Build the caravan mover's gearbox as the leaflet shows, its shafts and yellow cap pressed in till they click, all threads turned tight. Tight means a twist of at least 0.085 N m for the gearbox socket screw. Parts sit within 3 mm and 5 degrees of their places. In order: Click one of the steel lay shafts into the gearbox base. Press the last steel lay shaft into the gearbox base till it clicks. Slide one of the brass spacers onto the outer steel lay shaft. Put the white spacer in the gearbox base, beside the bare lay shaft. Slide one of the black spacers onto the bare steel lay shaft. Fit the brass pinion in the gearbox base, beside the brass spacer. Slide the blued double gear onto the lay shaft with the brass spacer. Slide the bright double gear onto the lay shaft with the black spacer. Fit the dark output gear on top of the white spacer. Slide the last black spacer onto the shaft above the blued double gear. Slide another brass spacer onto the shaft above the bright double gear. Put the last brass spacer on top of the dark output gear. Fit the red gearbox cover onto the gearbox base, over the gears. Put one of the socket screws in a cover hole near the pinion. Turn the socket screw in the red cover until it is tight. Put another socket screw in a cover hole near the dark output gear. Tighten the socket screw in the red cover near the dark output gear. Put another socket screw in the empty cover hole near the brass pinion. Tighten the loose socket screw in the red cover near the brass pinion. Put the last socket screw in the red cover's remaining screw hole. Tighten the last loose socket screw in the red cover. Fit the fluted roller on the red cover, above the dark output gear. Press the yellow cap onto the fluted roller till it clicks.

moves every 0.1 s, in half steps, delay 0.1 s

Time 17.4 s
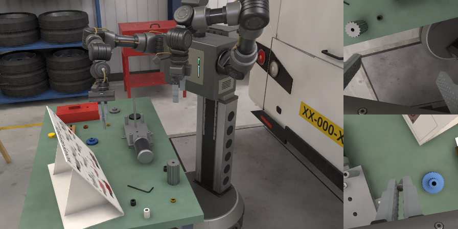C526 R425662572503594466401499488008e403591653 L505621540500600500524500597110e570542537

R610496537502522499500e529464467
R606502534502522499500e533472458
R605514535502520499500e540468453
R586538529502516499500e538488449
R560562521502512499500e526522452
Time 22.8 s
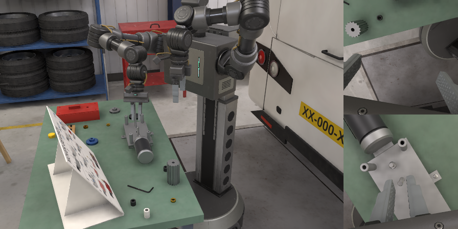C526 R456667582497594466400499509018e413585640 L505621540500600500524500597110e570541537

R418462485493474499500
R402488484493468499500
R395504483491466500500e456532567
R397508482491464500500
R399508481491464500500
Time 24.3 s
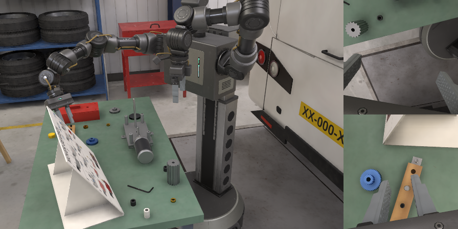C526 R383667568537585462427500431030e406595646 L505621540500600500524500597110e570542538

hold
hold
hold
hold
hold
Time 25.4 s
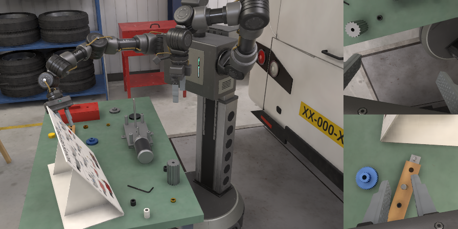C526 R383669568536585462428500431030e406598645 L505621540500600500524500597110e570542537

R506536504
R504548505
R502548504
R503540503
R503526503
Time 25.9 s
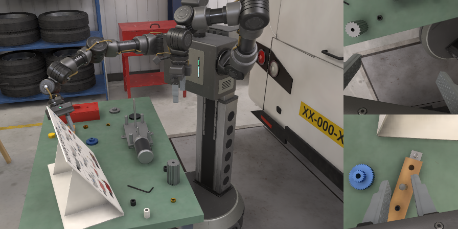C526 R383678568537585462428500431030e406603644 L505621540500600500524500597110e570542537

R503512503
hold
hold
R504500505500500500470
hold
hold
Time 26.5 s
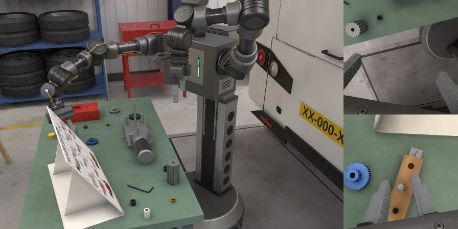C526 R383681568536585462428500431030e406606644 L505621540500600500524500597110e570542537

hold
hold
hold
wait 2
R503484503
R506464504
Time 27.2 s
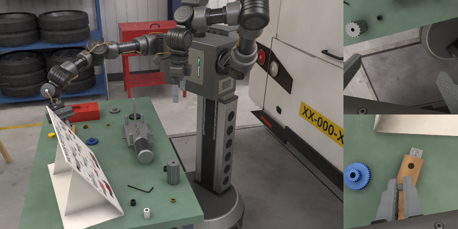C526 R383681568537585462428500431008e406606644 L505621540500600500524500597110e570542537

R515440509500496500500
R531430514500492500500
R564444523500480500500
R595470533500470500500
R611492539502464499500
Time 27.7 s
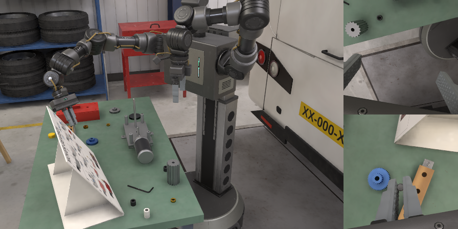C526 R392667571540585466435499424008e404594650 L505621540500600500524500597110e570542537

R614504542502462499500e490490522
R616510541499462498500
R614512542499462498500
R613510540502462499500
R613508540502462499500
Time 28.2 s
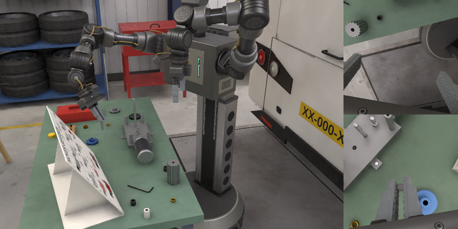C526 R422668581549585481464499407008e401589658 L505621540500600500524500597110e570541537

R615510539500462500500
R611510539499462498500
R609512540501462497500
R598516536502466499500
R569528525500478500500
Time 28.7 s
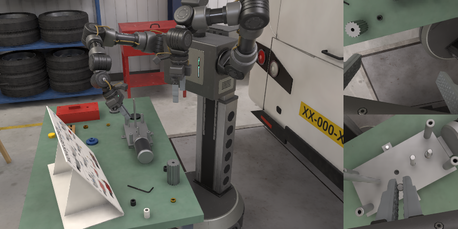C526 R451670592553585499498500400008e403587655 L505621540500600500524500597110e570541537

R536534512500488500500
R511524506
hold
R501502502
hold
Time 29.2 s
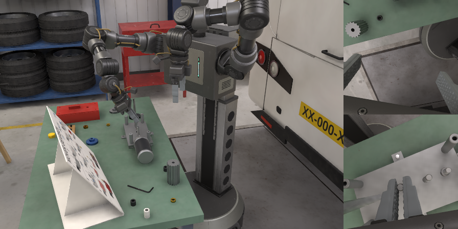C526 R457675594553585503506500400008e405590650 L505621540500600500524500597110e570541537

hold
hold
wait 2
R501500502
R500502500
hold
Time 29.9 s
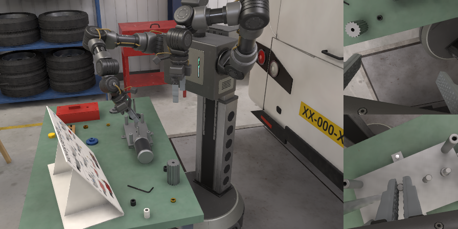C526 R457675594552585503506500400008e405590650 L505621540500600500524500597110e570541537

hold
R501500502
hold
R501504502
R501510502
R503514501
R503514501
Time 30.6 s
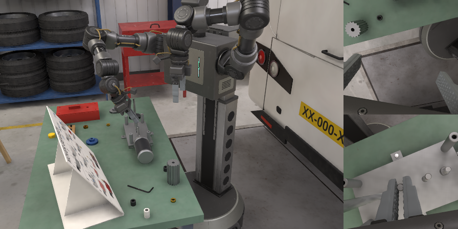C526 R457676594552585503506500400008e405591650 L505621540500600500524500597110e570541537

R501512502
R502512504
R502512504
R501514502
R501514502
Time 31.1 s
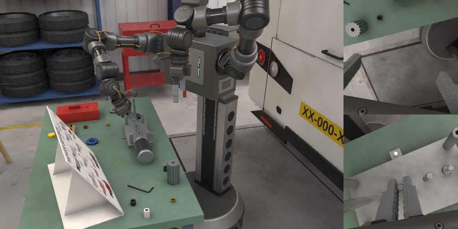C526 R457680594552585503506500400008e405593649 L505621540500600500524500597110e570541537

R501512502
R501514502
hold
hold
hold
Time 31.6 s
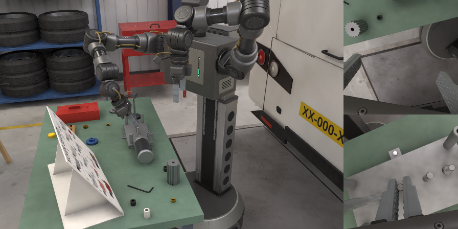C526 R457681594553585503506500400008e405594649 L506621540500600500524500597110e570541537

R501506502
R501500502
R501498502
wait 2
R501498502500500500510
hold
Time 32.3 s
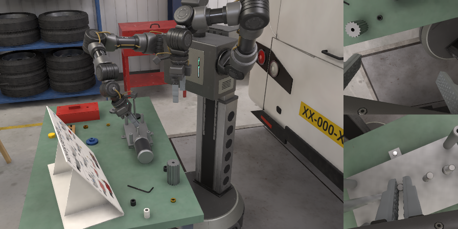C526 R457681594553585503506500400008e405594649 L505621540500600500524500597110e570541537

hold
hold
hold
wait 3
R502482504 L496512486500498504500
R496464502500502500521 L489524467502496508460
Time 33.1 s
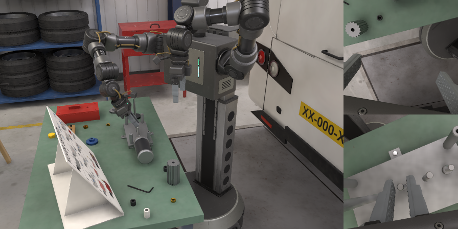C526 R457680594553585503506500400018e405593649 L505621540500600500524500597110e570541537

R468456493499508503500 L482538442503494512460
R437460483501516506500 L475550423502492514460
R409478476502522508500 L469558413501490517460
R395498474500526509500 L465560410502490519460e494570448
R386508473500526509500 L466560408502490519466e494576448
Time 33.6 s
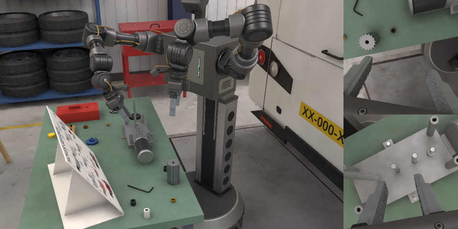C526 R445671590550587498496500400039e404587654 L500631524490599502518500598073e570552528

R386508473502526508500 L468560407502490519500e492582449
R387508475502528508500 L468560407502490519500e489576457
R388510477502530510500 L468560407500490520500
R385510485503532512500 L466560408500490520500
R387510493503532512500 L466558408500490520500
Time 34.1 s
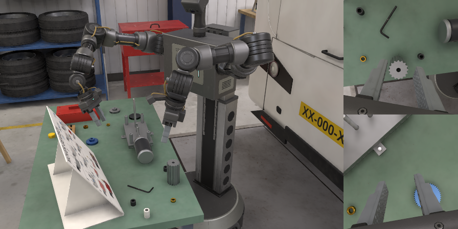C526 R414673583541590488471500404039e404588653 L490647499473596503509499600039e570570516

R388510506503534512500 L468560407500490520500
R393512516505536511500 L468560407498490521500
R399512529507538510500 L466560408498490521500
R409510538507538510500 L465558410498490519500
R416510548507538510500 L467560414498490519500
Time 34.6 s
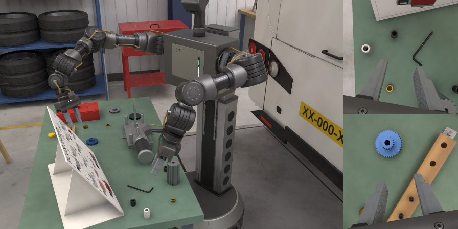C526 R385675585528594481442500419039e403591652 L482662474457590501500499600039e564586511

R421512554509538509500 L471558423497490517500
R425512561509538509500 L480554448499492512500
R431510565509538509500e490522516 L489544476499496507500
R438512571510536507500e489526514 L496526495
R446516569510534507500
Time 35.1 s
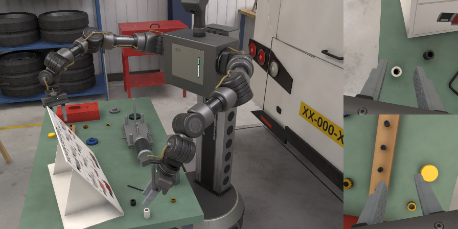C526 R363678599513597481417500444039e400594658 L475677457448585497493499600039e553602510

R465526549507524506500
R484536527503512503500
R496526511
hold
hold
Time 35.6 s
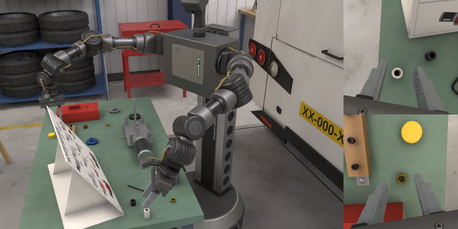C526 R354684609507598484408500460039e397599662 L475678457447585496493500600039e553603510

R505498502
hold
hold
hold
hold
hold
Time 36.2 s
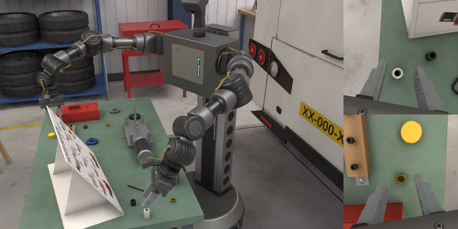C526 R354684609507598484409500460039e397599662 L475678457447585496493500600039e553603510

R506500504
hold
hold
hold
R505514502
R505528502
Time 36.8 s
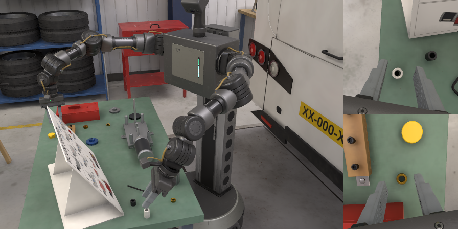C526 R354684609507598484409499460039e397599663 L475678457447585496493500600039e553603510

R503538503
R503538501
R503530503
R503518503
R503508503
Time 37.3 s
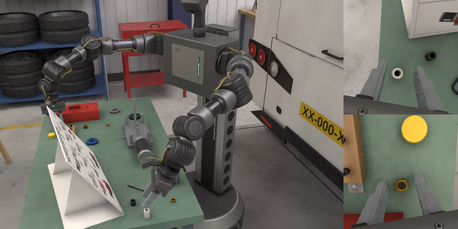C526 R354692609507598484409500460039e397604662 L475678457447585496493500600039e553603510

hold
hold
R503500503500500500461
hold
hold
hold
